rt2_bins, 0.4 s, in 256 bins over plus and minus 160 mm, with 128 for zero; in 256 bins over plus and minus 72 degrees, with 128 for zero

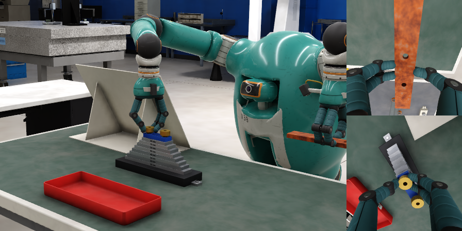R 540 -60 134, -1 -1 -100, -96 28 1, 15, tips 0 -17 145, 12 15 146, -12 16 146. L 435 482 184, 0 0 -100, -98 -18 0, 29, tips 0 24 129, 12 -22 131, -12 -22 131. Base. Camera 1453 1155 499, -62 -75 -21, -77 64 1

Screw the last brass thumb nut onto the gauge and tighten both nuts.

0 127 127 128 128 127 53 253 128 128 128 128 128 128 128 128 128 128 128 128 128 128 128 225 128 128 128 128 128 128 128 128 128 128 128 128
